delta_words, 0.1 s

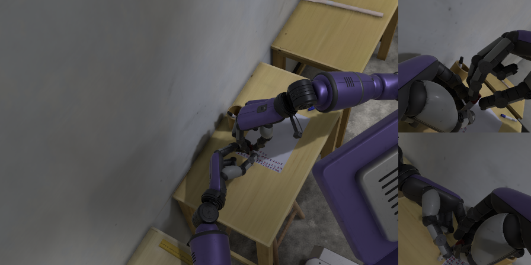R -11 1593 906, -11 99 -10, -98 -9 20, 9, tips 26 64 217, 42 99 219, 11 100 219, -17 71 114, -37 68 104. L -16 1646 895, 84 27 47, 49 0 -87, 7, tips 26 -70 216, 41 -102 219, 10 -103 219, -18 -75 98, -39 -73 89. Camera 2432, -12 85 52, 99 14 0

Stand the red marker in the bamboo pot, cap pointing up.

R down 1 tipaway 0 close 7t500503500i500496500m500495500r500500501l500500500 L right 0 tipaway 0 close 7t501485495i499507498m500509496r500499499l501500500
